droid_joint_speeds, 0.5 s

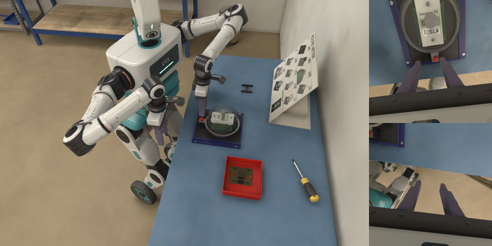R joints 104 66 -74 127 -67 109 -137, 321 -270 178, 0 0 -100, 39 -92 0, 50. L joints 116 15 -102 112 -68 77 -66, 337 6 102, 0 0 -100, 38 -92 0, 50. Torso joints 325. Base. Camera 830 -787 1057, -40 53 -75, 82 56 -5

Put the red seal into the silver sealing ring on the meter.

[0.00, 0.00, 0.00, 0.00, 0.00, 0.00, 0.00, 0.61, 0.28, 0.55, 0.19, 0.16, 0.32, 0.37, -0.29, 0.61, 0.000, 0.000, 0.000, 0.000]
